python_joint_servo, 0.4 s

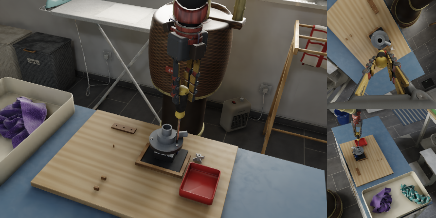R joints -20 23 25 82 0 50 -43, 621 213 294, -1 -1 -100, -89 45 0, 31. Torso joints 413. Camera 1292 459 759, -74 -33 -59, -44 90 4
arm.servo_j([-0.346, 0.396, 0.440, 1.436, -0.006, 0.872, -0.756])
arm.gripper.move(0.031)
torso.move(0.413)

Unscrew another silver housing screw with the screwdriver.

arm.servo_j([-0.337, 0.400, 0.440, 1.429, 0.005, 0.879, 0.202])
arm.gripper.move(0.000)
